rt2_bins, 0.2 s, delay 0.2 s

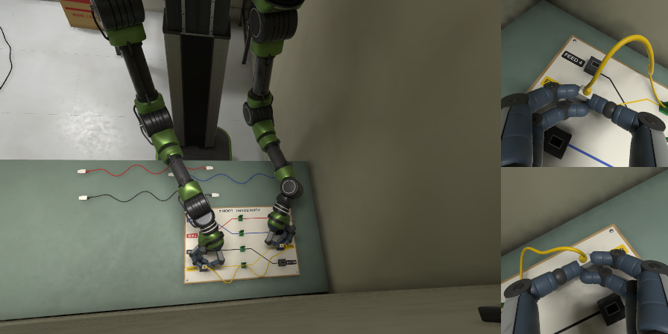R 732 39 42, 71 -16 -69, -34 -93 -14, 2, tips 0 -11 130, 12 15 131, -12 1 127. L 669 327 41, 70 18 -70, 38 -91 15, 2, tips 0 11 130, 12 -15 131, -12 -2 127. Base. Camera 844 -7 1162, -41 19 -89, 7 98 18

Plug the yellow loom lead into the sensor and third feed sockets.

0 128 126 127 132 128 128 255 128 130 127 128 127 127 128 127 127 128 129 127 123 128 128 255 128 128 128 128 128 128 128 128 128 128 128 128
